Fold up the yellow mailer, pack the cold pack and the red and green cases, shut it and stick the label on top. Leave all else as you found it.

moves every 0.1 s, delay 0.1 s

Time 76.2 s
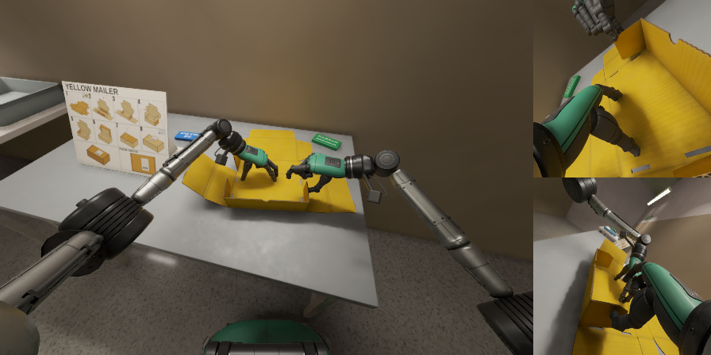C547 R520601338451586513416450522042t515508618i515586619m506544574r490540566l478539560e596586255 L492619361502600501400502499096t515512623i524394624m506394625r490460566l479461559e433569288 E500538

R468517482499497498500
R474516479499499498500 Lm498494501
R483512483t501500500 Lt500499500
R494505493
R505495506500500500500
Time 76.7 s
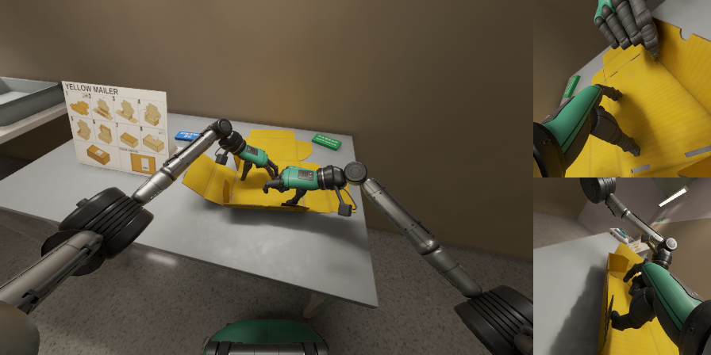C547 R507608330454588510414453518042t514508619i515586619m506544574r490540566l478539560e593589253 L492619361502600501400502499096t515512623i524394624m506394625r490460566l479461559e433569288 E500538

R517486516 Lm499493500
R528478521
R535475522 Lt501500499
R539475521 Lt501501499
R539478523498502497500t500505493i500494492 Lt500503498
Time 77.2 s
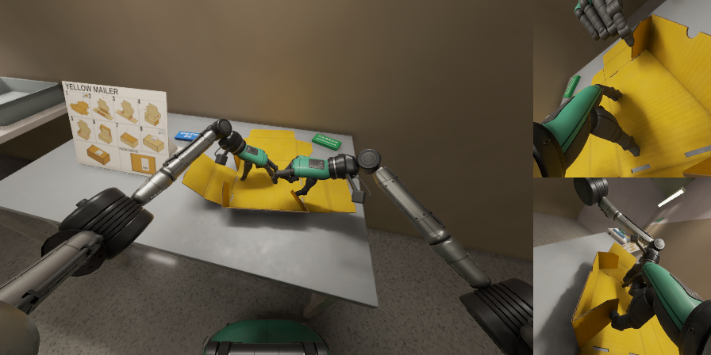C547 R518599337454588510414453518043t515508619i515586619m506544574r490540566l478539560e597584258 L492619361503600501400503499096t515512622i524394624m506393625r490460566l479461559e433569288 E500538

R537481527497506492500t501511488i501489489 Lt500504498
R533486532496510488500t500510494i500495499 Lm499497501
R530494535496512486500t500512498i501489498m500500498r500501498l500500498 Lm499499501
R527502537496512487500t500500497i500499497m500499500r500501500l501500500 Lm500501501
R524510538498510489500i500501494 Lm500503501
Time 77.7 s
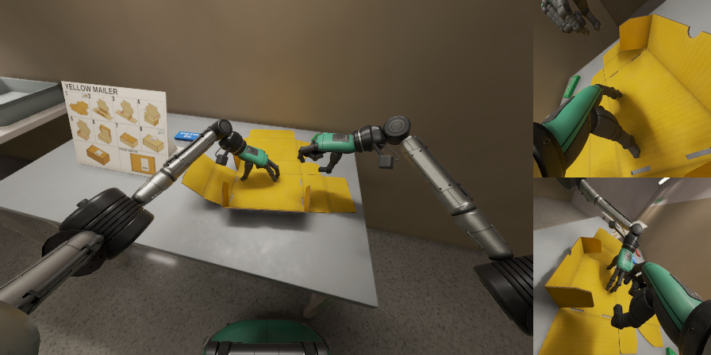C547 R536592352470595510411469533023t516521611i516574613m506544574r490540565l478539559e599574267 L492620360503600501400503499096t515513621i524394624m505388625r490460566l479461559e433569288 E500538

R520519537500507491500t500496496i500504496m500500501r500500501 Lm500504501
R518528536503505493500t500500499i500500499 Lm500505502
R515534535504503494500t501507499i502489497m500501498r500500498l500500499 Lm500506502
R514539534504503495500t500501500i500498500m500501500r500499500l499500500 Lm500507502
R511540530504502495500t501506499i501495499m500500499r500500499l500500499 Lm501508503
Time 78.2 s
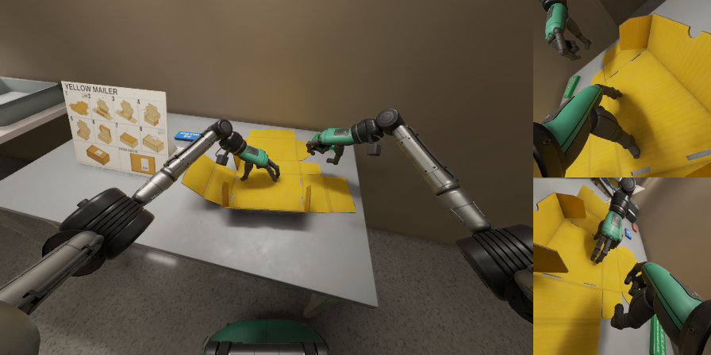C547 R547603370484598514411480541022t516521606i517571607m506544573r490541565l479539559e591572276 L492620360503600501400503499096t515514621i524394624m506388624r490460566l479461559e433569288 E500538

R508539524504502496500t500498500i499505501m500500501r500500501l500500501 Lm501509503
R505537517503501497500 Lm501510503
R502535510 Lm501511503
R500527505 Lt499501500m501512503
R499514502
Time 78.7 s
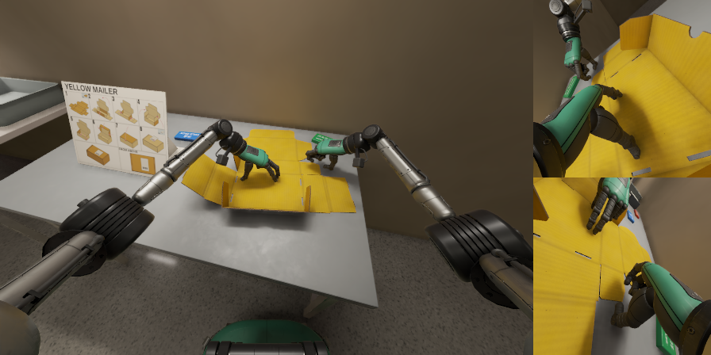C547 R550622379489598518411482543024t516520606i516575607m506544574r490540566l478539560e583573280 L492620360503600501400503499096t515515621i524394624m506389624r490460566l479461559e433569288 E500538

Lm501513503
Lm501514503
Rt500499501 Lm501515503
R497506501 Lm501515503
R493506502t500498501 L497512499m501516503
R488506502 L499513499
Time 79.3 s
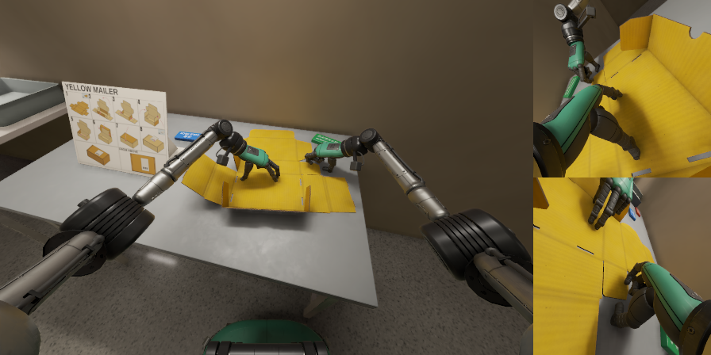C547 R550622379490598519411483543025t516520606i516575607m506544574r490540566l478539560e582572281 L492620361503600501400503499096t515516621i524394624m506390625r490460566l479461559e433569288 E500538

R485506502 L502515499m502517503
R486506501 L502516499
R489506501
R490506502t502502500 L498517499
R491505502t503503500
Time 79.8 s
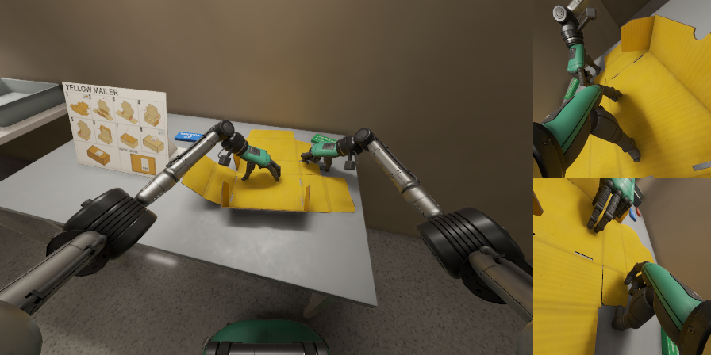C547 R547622380491598519411483543028t514516607i516575607m506544574r490540566l478539560e581573282 L494620361504600502400504498096t515518619i524394624m506397625r490460566l479461559e434570289 E500538

R492503502t504504499 Lm502509503
R492500502t505505499
R492494502t505506498e504498499 Lm501508503
R490487501t506507498 Lm501507503
R487480502t506508497 Lt499497501
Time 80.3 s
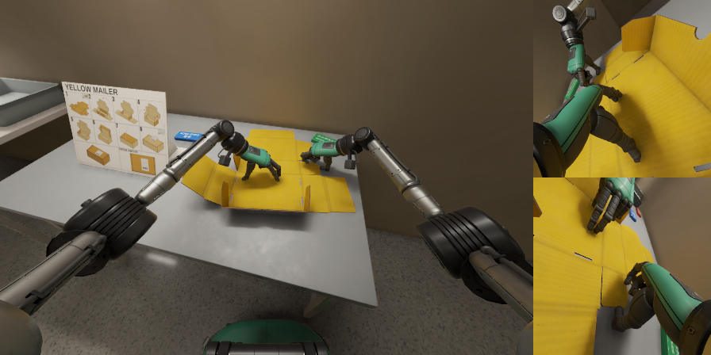C547 R546620380491598519411483543029t514515608i516575607m506544574r490540566l478539560e582572281 L494620361505600502400505498096t515519619i524394624m507397625r490460566l479461559e433569288 E500538

R482476502t507509496 Lm501506503
R478477502 Lm501505503
R476481501t507509495 Lm500504503
R480488501t505500506i499508507 Lt498497501m500503503
R489492501t504491515i499511512
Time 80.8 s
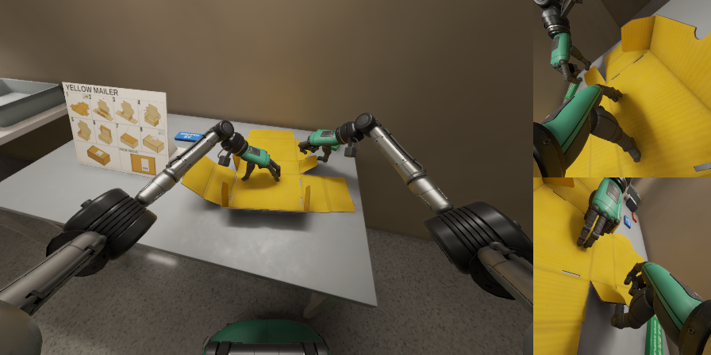C547 R541607381490598519411482542022t517523604i516575607m506544574r490540566l478539560e583569283 L494620361505600502400505498096t515518619i524394624m507397625r490460566l479461559e434570289 E500538

R502495501498502502500t502487517i499509510 Lm501503503
R512496501498504505500t502491511i500505505 Lm501503503
R520496502497506508500t502497503
R524497503496508512500t496498499 Lm500503503
R521508503497508512500t497499498 Lm500502503
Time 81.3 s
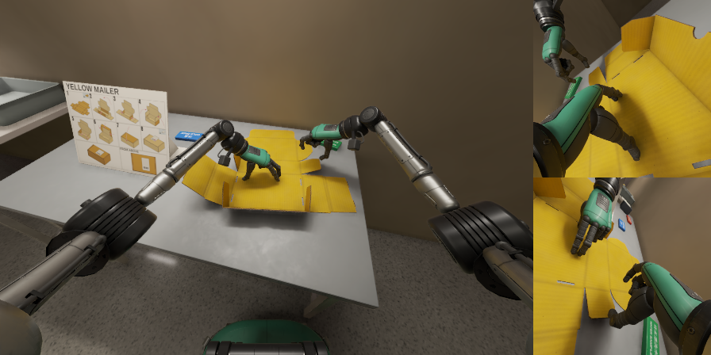C547 R545603380484597517415477548042t518509621i515586619m506544574r490540566l478539560e586569281 L494620361505600502400505498096t515516620i524394624m507395626r490460566l479461559e434570288 E500538

R513524502499505508500
R506528501501501504500
R502518502t500499499 L499517498m500501502
hold
Lm500500502
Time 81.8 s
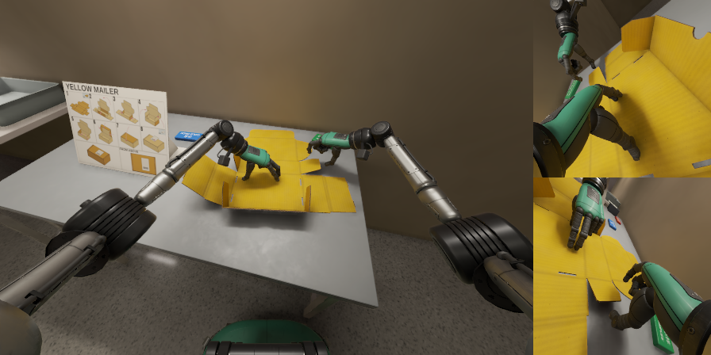C547 R550611380474595518421469553043t515508619i515587619m506544574r490540566l478539560e586573279 L494620361505600502400505498096t515516620i524394624m507395626r490460566l479461559e434570288 E500538

hold
hold
Lm500499501
R501503503
hold
Lm499498501
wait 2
R495512502
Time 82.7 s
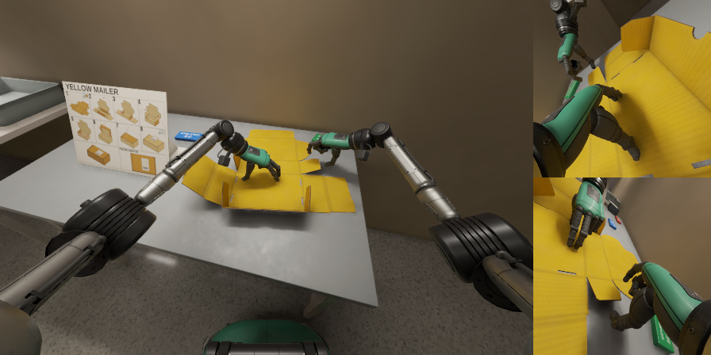C547 R550611380474595518421469553043t515507618i515587619m506544574r490540566l478539560e586573279 L494620361505600502400505499096t514516620i524394624m506395625r490460566l479461559e434570288 E500538

R490519502500499501500 Lm500497502
R482517502 Lt499499501
R478506503501498502500
R481493502502497503500
R486484501502495504500 Lt500499500
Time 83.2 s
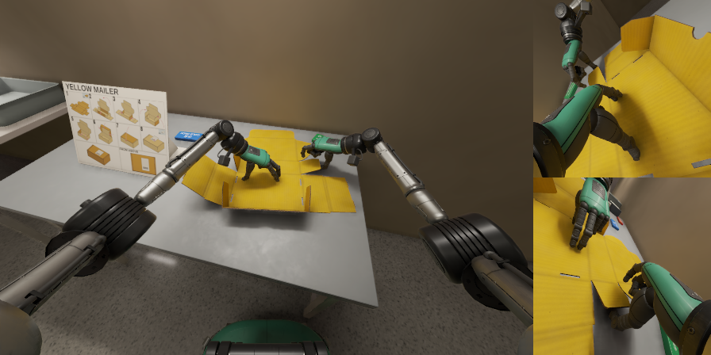C547 R542615380472594518420467550043t515507618i515587619m506544574r490540566l478539560e582575280 L494620361505600502400505499096t514516620i524394624m506395625r490460566l479461559e434570288 E500538

R485477501501494503500 Lm500496501
R478475502500493501500
R468478503499492499500
R461485503499492499500
R458497503499493498500t500501500
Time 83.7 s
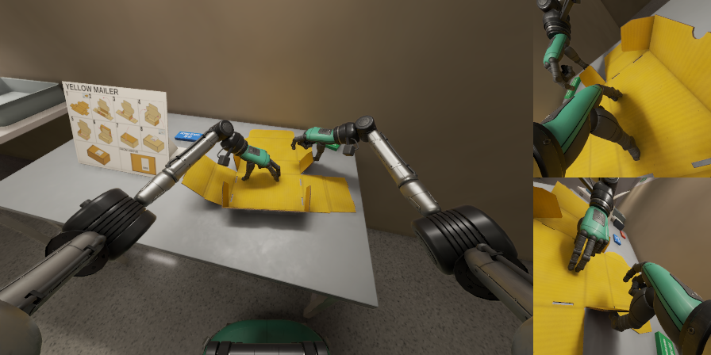C547 R530604380468593516416464540044t515506618i515587619m506544574r490540566l478539560e577571285 L494620361505600502400505499096t515516620i524394624m507394625r490460566l479461559e434570288 E500538

R459509504499495498500 Lm499496501
R463522504498497498500t500502500 Lm499495501
R469529504498498498500
R479529503499499498500
R488521503t500501500
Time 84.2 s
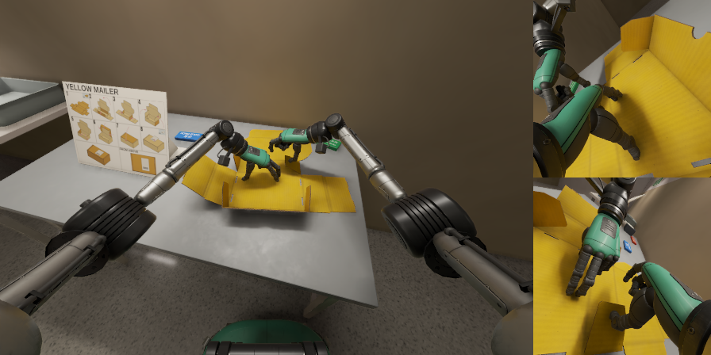C547 R511611381470595511412468535043t515508618i515587619m506544574r490540566l478539560e563568290 L494620361505600502400505499096t515516620i524394624m506394625r490460566l479461559e434570288 E500538

R496514503
R500506502
R504496501
R509484501500500501500e516501497 Lm500494501
R517469502501501502500t500499500e524499497
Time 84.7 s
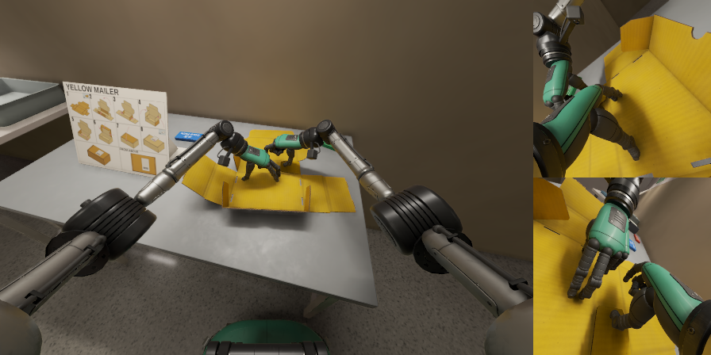C547 R510612381471595512412469535042t515508618i515587619m506544574r490540566l478539560e565568289 L494620361505600502400505499096t514516620i524394624m506394625r490460566l479461559e434569288 E500538

R525461500501501503500t500501497i500497496
R533462498500502503500t501508488i501491488
R538470495499503501500t501511490i501490491
R541484488498503498500t500508499i500493499m500500499r500500499l500500499
R542495481497501495500t500499499i500500498m500499500r500499500l501500500
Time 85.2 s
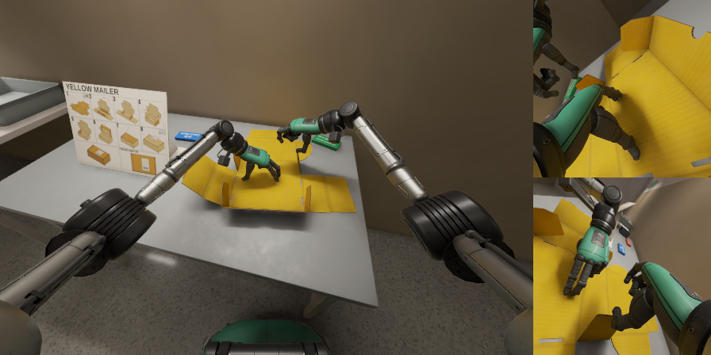C547 R524595379469594514414466538029t516517609i516577609m506544574r490540566l478539560e580569285 L494620361505600502400505499096t515516620i524394624m506394625r490460566l479461559e434569288 E500538

R543506476497499494500t500500497i500499497r500499500
R543511475497499494500t500499495i500500496m500500501r500500501
R542517475498501494500t500501497i500498499r500501500
R541521475500502495500t501504499i501494499m500501500e533507468 Lm500494501
R540525475502502496500t501512498i502486496m500500497r500500497l500500498
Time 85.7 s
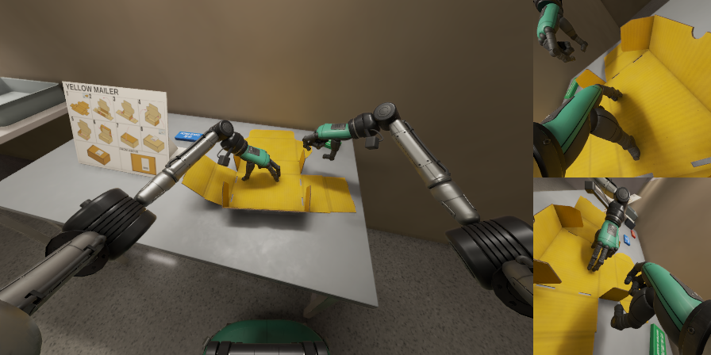C547 R546598365480597512411477540027t516517607i516575608m506544574r490540566l479539560e596573272 L494620361505600502400505499096t515516620i524394624m506394625r490460566l479461559e434570288 E500538

R539527475503502496500t500503500i500498500m500500499r500500499l500500499
R538529477502502495500t500498500i499505501m500500501r500500501l499500500 Lm500493501
R536529478502502496500i499508502m500500502r500500501l500500501
R530530482502502497500r500500501
R523531487501501497500 Lm499493500
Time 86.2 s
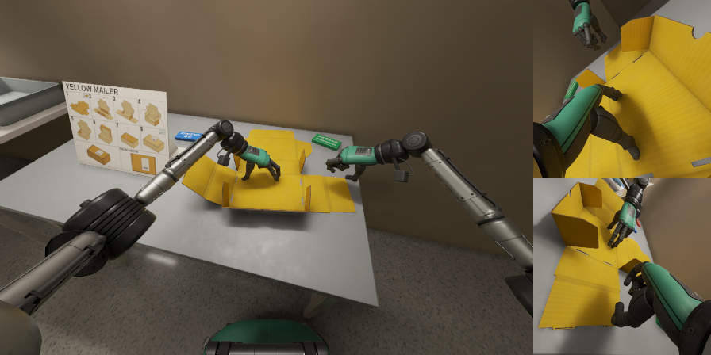C547 R565611352487598517411481542024t516520606i516574607m506544574r490540566l478539559e608575254 L494620361505600502400505499096t515516620i524394624m507394626r490460566l479461559e434570288 E500538

R514532493
R507530498500500499500
R502521500
Lt501500500
hold
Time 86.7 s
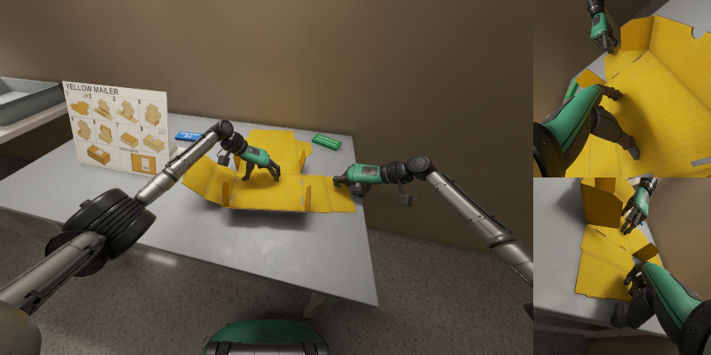C547 R570622349490598519411483542024t516520606i517574607m506544574r490540566l479539559e609577251 L494620361504600502400504499096t514515620i524394624m506393625r490460566l479461559e434570289 E500538

hold
R497506503t501499501
R493506504 L501517499
R488505504t501499501
R487505504
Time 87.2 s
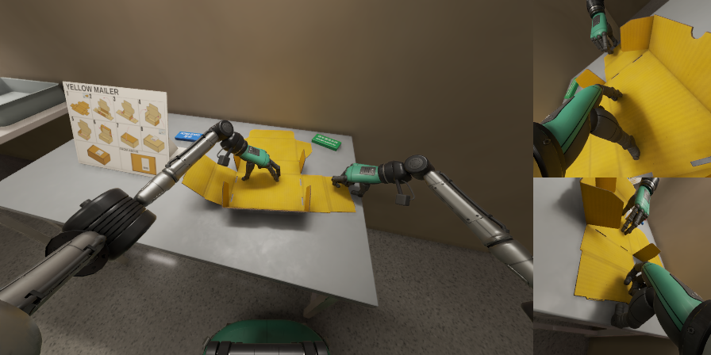C547 R568622350491598519411483543025t516519606i517574607m506544574r490540566l479539559e608577252 L494620361505600502400505499096t515515620i524394624m506394625r490460566l479461559e434570289 E500538

R489506503t501499501
R490506503 Lm500493500
R491506502t502502500
R492505503 Lm500492500
R493502502t503504499 Lt501500501
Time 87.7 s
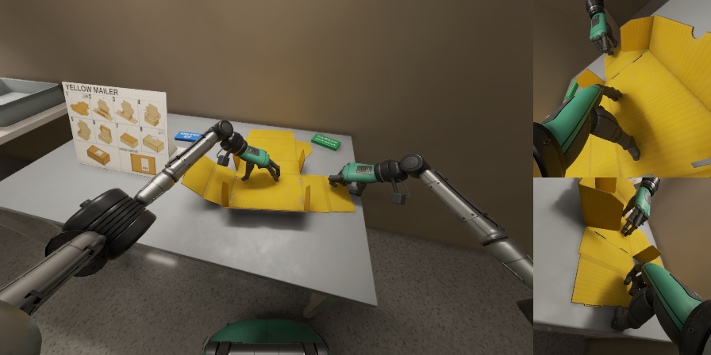C547 R566622350491598519411484542029t515516607i517574607m506544574r490540566l479539559e607577252 L494620361505600502400505499096t515516620i524394624m506394625r490460566l479461559e434570289 E500538

R493498502t504505499
R492492502t504506498 Lm500492500
R490484503t505507497
R486478503t505509496 Lm499491500
R482476503 Lt500499500
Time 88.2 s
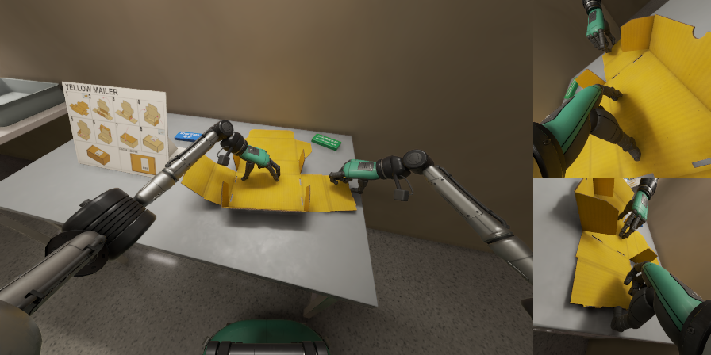C547 R565616350491598519411483542029t515515609i517574607m506544574r490540566l479539559e608576253 L493620361504600502400504499096t515517620i524394624m507395625r490460566l479461559e433569289 E500538

R478479502t506510495
R477483503t504505499i499505502
R482489503t502498510i498511510e500496505
R491493502t501492515i498511512 Lm500491500
R505494501498499503500t500493514
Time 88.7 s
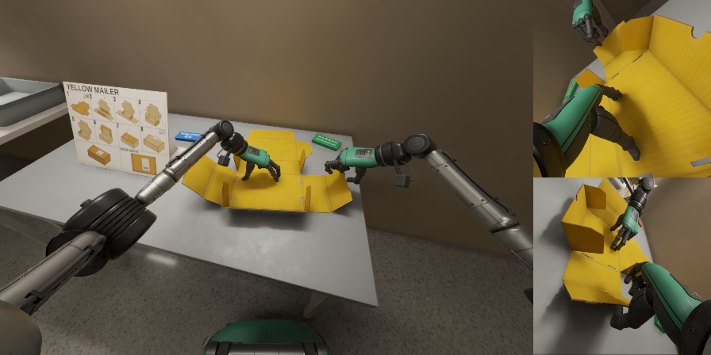C547 R560605350491598519411483542038t515511614i515584616m506544574r490540566l479539559e609573255 L494620361504600502400504499096t515516620i524394624m506393625r490460566l479461559e434569289 E500538

R514493501497498506500t502499506
R523495501496497510500t500499501 Lm499492501
R524501500495495513500t499498498
R518517500496496511500t499497498
R510529502499498507500
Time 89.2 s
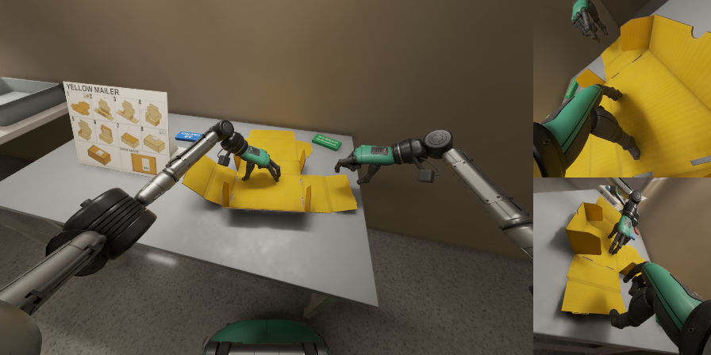C547 R568605349474596512412471538041t516509619i514586620m506544574r490540566l479539559e609573255 L494620361504600502400504499096t515515620i524394624m507393626r490460566l479461559e434569289 E500538

R504526502
Lm499492500
hold
hold
R496510502500500501500
R491517501
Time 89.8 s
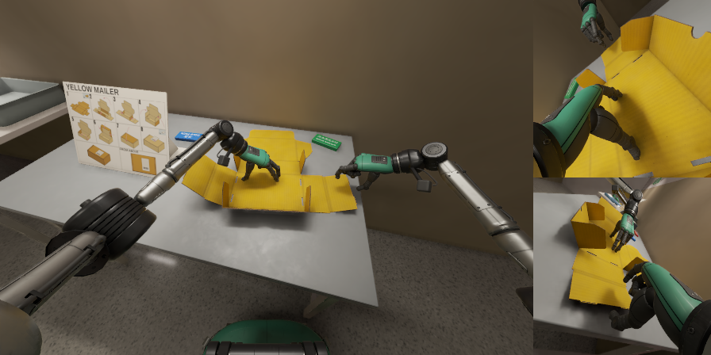C547 R569611349472595512413469538043t515507618i514586620m506544574r490540566l479539559e607576255 L494620361505600502400505499096t515516620i524394624m507393626r490460566l479461559e434569288 E500538

R483514501501499503500
R478502502501498504500
R479490503502498506500
R482480503502498507500t500501500
R484470502503499507500 Lm498492499
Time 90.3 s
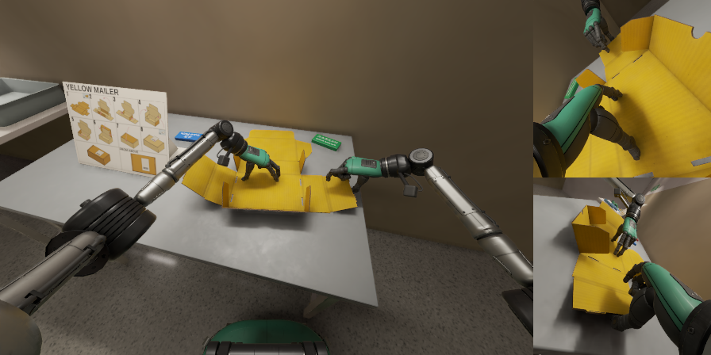C547 R559612349465593514414462535043t515507618i514586620m506544574r490540566l479539559e604579255 L494620361505600502400505499096t515516620i524394624m507393626r490460566l479461559e434569288 E500538

R482462503503500507500
R475459503502500506500
R467459504501500504500e500495509
R459464505500500502500t500502500e497495514 Lt499500500
R454471505e492497517
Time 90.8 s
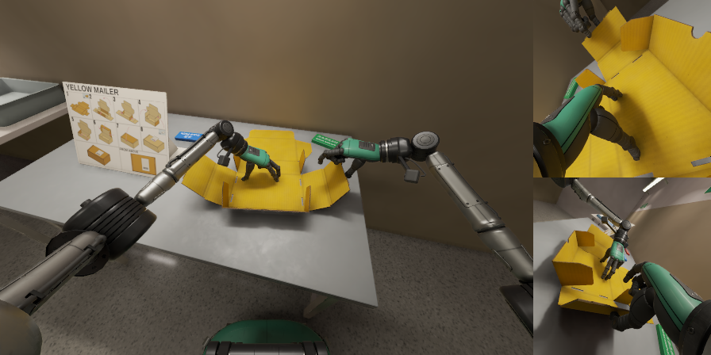C547 R546591350457589518418454532043t515507619i514586620m506544574r490540566l479539559e604577258 L494620361504600502400504499096t515516620i524394624m506393625r490460566l479461559e434569288 E500538

R449480506t501502499
R450487506
R463492505 Lm499493501
R483493503
R515492502
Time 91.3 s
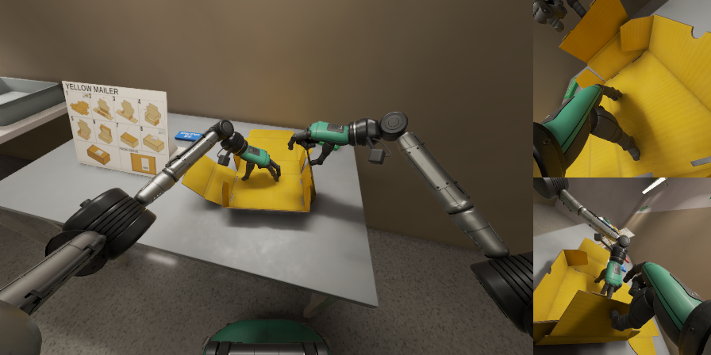C547 R523582351457588517418453532042t515508618i514586620m506544574r490540566l479539559e598577266 L494620361504600502400504499096t514516620i524394624m506393625r490460566l479461559e434569288 E500538

R540490501i501498496
R551491503t500499500i502492488 Lt500499500
R546495507500499498500i502489488 L501515498
R534501514500497492500i501489492 L501506496
R522504521499494486500i501490498 L503495490
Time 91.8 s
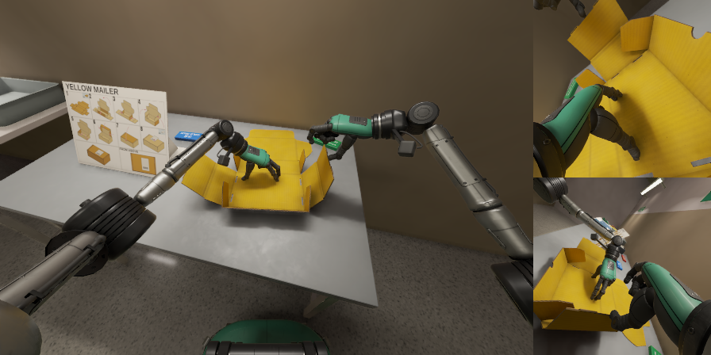C547 R541578352458589518417454532038t515507618i516576608m506544574r490540566l479539559e603573264 L494620361504600502400504499096t514516620i524394624m506393625r490460566l479461559e433570288 E500538

R512506526499493482500i501495500 L508490477t501500500e483504494
R506506527500492481500t500501500i501495500 L511487465t501499502m501501500e477508488
R503506527501492481500t500507497i500498499 L511495460500499502500t501498503m501506500
R501508527501493481500t501518495i501490496m500500497r500500498l500500498 L510503464m501507500
R496513528501494482500t500505491i500499500m500499500r499500500l501500500 L507515478t500499501
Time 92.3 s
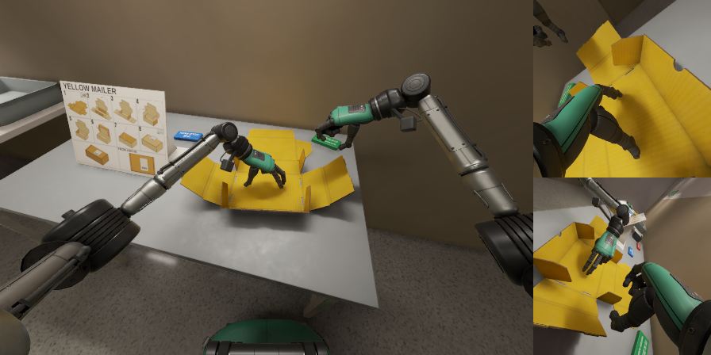C547 R547581364485598513404482520030t515511616i517568607m506544574r490540566l479539559e594561280 L498617346500600501400500498096t515513623i524394624m506390626r490460566l479461559e424575281 E500538

R491518529501494485500t501505491m500500501r499500500l500500501 L503520491
R485522528501496490500t501504493m500500502r500500501l500500501 L500516498
R480527528t502507497
R475531529t501504499 L499512499t500499500
R473532529t501505500
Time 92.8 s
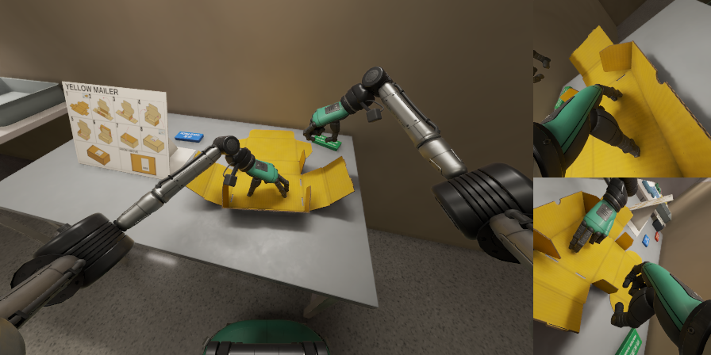C547 R542591378502599514401500513017t517523607i518567607m506543575r490540566l478539560e576554293 L500620342502600502400502498096t514513623i524394624m506394624r490460566l479461559e423577280 E500538

R480523519t500506498i501494498m500500499r500500499
R490510508t501514495i502486494m500500497r500500497l501500498 Lt501499501m501499502
Rt500501500i500501501m499500500r500501500l501500500
R501501502500500501500m500500501r500500501
Rl500500501
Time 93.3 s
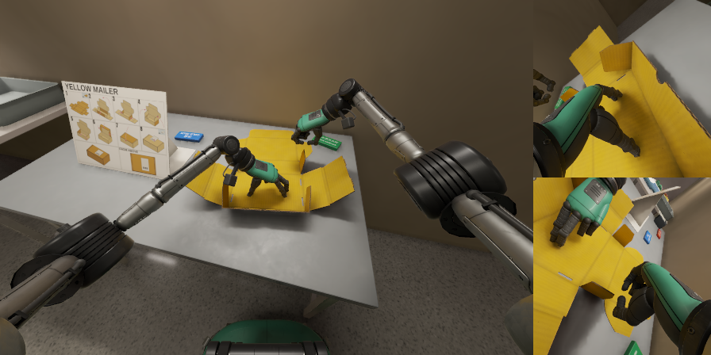C547 R535598384502599514401500513005t518532604i518560606m506543573r490540565l479539559e566550296 L500620343502600502400502498096t515513623i524394624m506394625r490460566l479461559e423577280 E500538

Ri499503501 Lt501498501
hold
hold
R501512501 Lt501498501m501499502
R502522500500501500500
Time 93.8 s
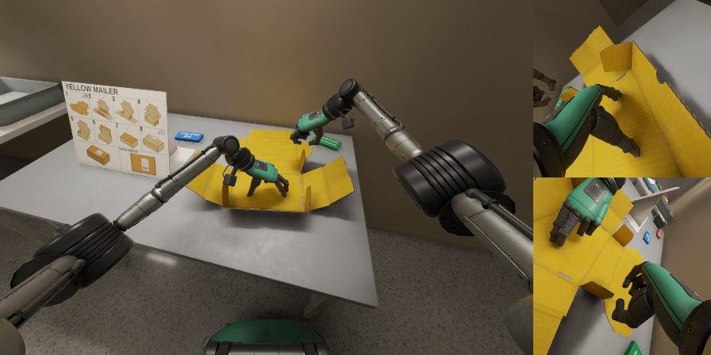C547 R535598384502599514401500513013t517527606i517566608m506543574r490540566l479539559e566550296 L500620343502600502400503498096t515513623i524394624m506394625r490460566l479461559e423577280 E500538

R502528500 Lt501497501
R503525501
R501517501
Lm500498501
R500502501
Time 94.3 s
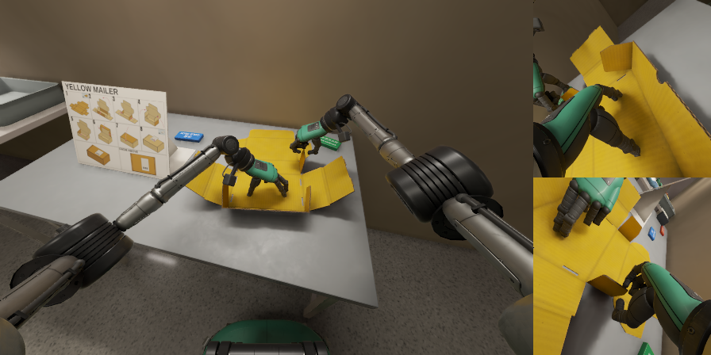C547 R536609384502599514401500514013t517527606i517566608m506543574r490540566l479539559e564553295 L500619343503600502400503498096t515513623i524394624m507394626r490460566l479461559e423577280 E500538

Rt500503500i500497500
Rt500505500i501495500
Ri501495500
Ri501495500
Rt500502500i500495500
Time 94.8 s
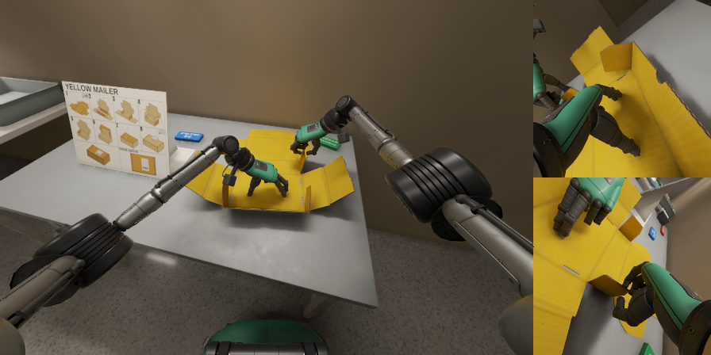C547 R536609384502599514401500514006t517532606i518561608m506543574r490540566l479539559e564553295 L500620343503600502400503498096t515512623i524394624m506394625r490460566l479461559e423577280 E500538

Ri500495500
Rt500502500i500495500
Rt500503500i501495500
Rt500503500i501495500
Rt500503500i501495499
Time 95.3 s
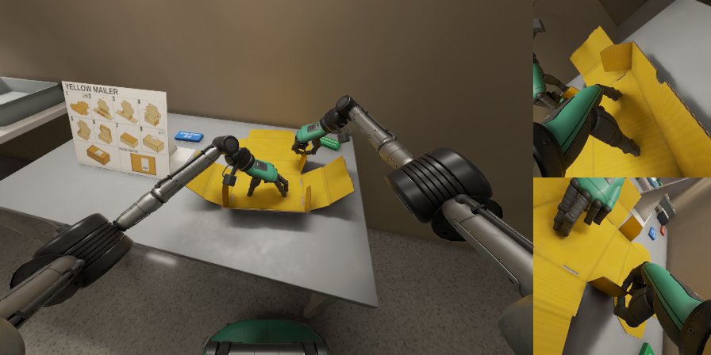C547 R536609384502599514401500514000t517535607i519554608m506543574r490540566l479539559e564553295 L500620343503600502400503498096t515512623i524394624m506394625r490460566l479461559e423577280 E500538

Rt500503500
Rt500499499i500499499 Lt501497501
Rt501505496i501494496m500500498r500500499l500500499
Rt501511493i502489492m500500497r500500497l500500497
R501500501t502515491i503486490m500500497l501500497 Lm500498500
R500496496502501500500t502514492m500500497r500500497
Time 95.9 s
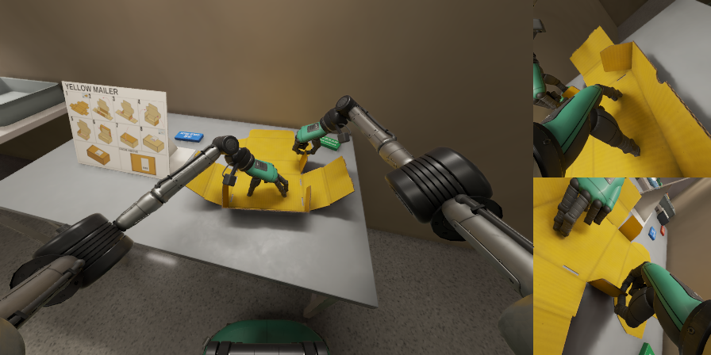C547 R536609384502599514401500514000t518537606i519552608m507544572r490540564l479539558e564553295 L500619343503600502400503498096t515512623i524394624m506394625r490460566l479461559e423577280 E500538

R498492490505501499500t502514492i503485490m500500497r500500497l501501497
R498490485507500499500m500500497e540527480 Lm500499501
R496490481507500499500m500500497r500500497
R494491475509500499500m500500497r500500497l500500498
R492493468511500498500
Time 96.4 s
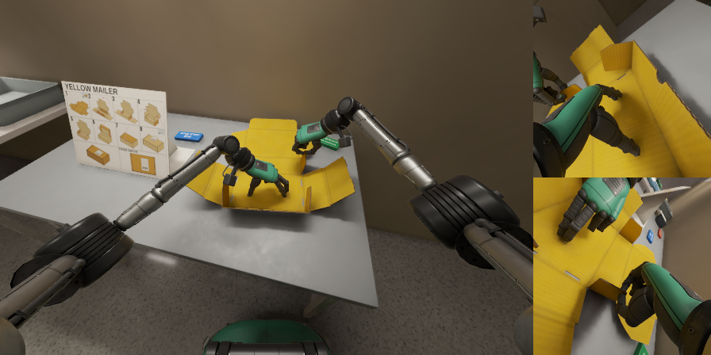C547 R534605378504597524401500514000t518538606i519552608m507544568r490540560l479540554e582565285 L500620342502600501400502498096t515512623i524394624m507393625r490460566l479461559e423577280 E500538

R493497463512500498500m500500497r500501497l500500498
R494502462512500499500 Lm498500502
R495507467510500499500
R496509473508500499500m500501498r499501499l500501499 L499511500t501491502i500508501m499505501
R498508482505499499500 L498509501499500503500t500486501i500514501m499511500
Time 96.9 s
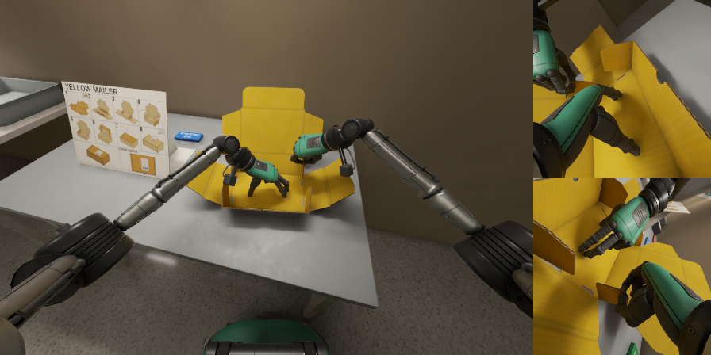C547 R531604362507590544401500515000t517538606i519551608m507544564r491541557l479540552e597573270 L500620342502600502400502498096t515512623i524394624m507393625r490460566l479461559e423577280 E500538

R499507489503499500500 L495501503501500502500t500484501i500515501m499513500
R499505493502500500500r500502499l500501499 L489483507506500501500t500483501i500513500m499514501
R499505494 L485466511511501499500t500485501i500514501m500513501
L483454514514501498500t500487500i500512500m500513500
R499504496 L481455514513501498500t500485500i500512500m500512500
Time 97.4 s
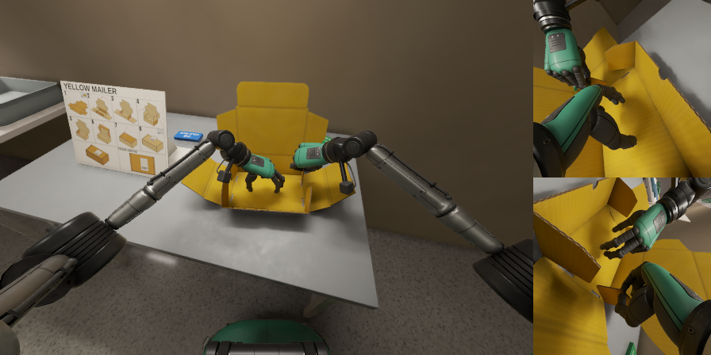C547 R531605358507587549401500515000t518538606i519551608m507545563r490543556l478542551e599574266 L495611345502599511400502499067t515494624i524416626m506408625r490460566l479461559e417574279 E500538

R499504497500499500500 L475463516510501498500t500492500i500505500m500512500
L469473518506501498500t500496500i500505500m500510500
R499504498 L462485521t500498500i500502500m500505500
R500505498 L461495521t500497500m500504500
R500505498500500499500 L469508517t500495499i500504499m500503499
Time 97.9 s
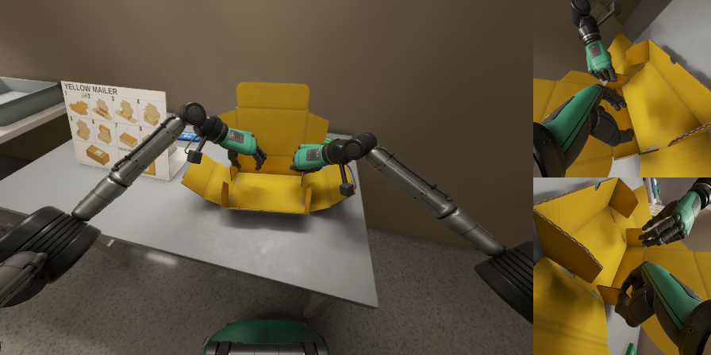C547 R530606357506587550401499514000t518538606i519551608m507545563r490543556l478542550e600574266 L480596355505597524400505501044t515483624i524425625m506424625r490460566l479461559e410569279 E500538

R500505498 L480518510t500501500i500501500m500501500
R500505498 L491525504t500496500i500502500m500502500
R500505497 L499525501t500501501i500498501m500500501
R500505497500500500500 L506517499i500499500
R499506497502499500500 L511508497t500501500
